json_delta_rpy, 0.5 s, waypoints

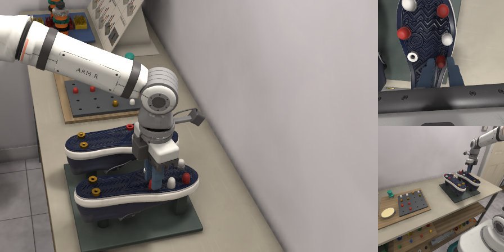R 515 -137 939, 0 0 -100, 21 -98 0, 20. Base. Camera 281 -868 1663, 30 74 -60, 95 -31 10

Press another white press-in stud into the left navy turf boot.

{"arm": {"position": {"x": 0.6, "y": 0.6, "z": 14.9}, "rotation": {"roll": 0.1, "pitch": 0.0, "yaw": -0.2}, "grip": 0.26}, "base": {"forward": 0.3, "left": 0.0, "turn_left": 0.0}}
